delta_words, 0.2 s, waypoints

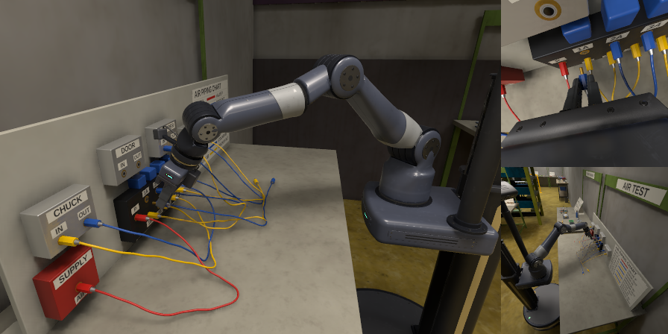R -206 332 628, -48 87 11, 21 -1 98, 13. Base. Camera 458, 0 37 93, 100 0 0

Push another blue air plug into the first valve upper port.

R up 1 close 13
